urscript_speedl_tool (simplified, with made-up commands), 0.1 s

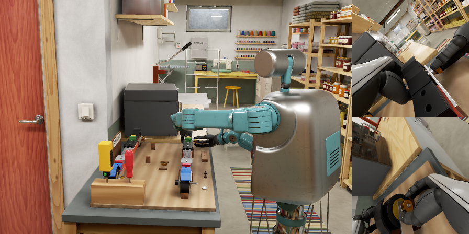R 120 549 1953, -100 0 6, 5 67 74, 41, tips 15 21 124, 24 72 126, 7 81 125. L 44 545 1952, 2 94 34, -6 34 -94, 4, tips 16 -34 124, 15 -62 125, 6 -45 63. Base. Camera 1495, 0 21 98, 100 -1 0

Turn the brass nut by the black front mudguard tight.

right: speedl(in_tool([0.000, 0.000, 0.000, 0.02, -0.01, -0.71]), a=5)
right: rq_move(143)
right: set_thumb([0.000, 0.000, 0.000])
right: set_index([0.000, 0.000, 0.000])
right: set_middle([-0.004, -0.014, 0.000])
left: speedl(in_tool([0.000, 0.000, 0.000, 0.00, 0.00, 0.00]), a=5)
left: rq_move(255)
left: set_thumb([0.000, 0.000, 0.000])
left: set_index([0.000, 0.000, 0.000])
left: set_middle([0.000, 0.000, 0.000])
set_base([0.000, 0.000, 0.00])
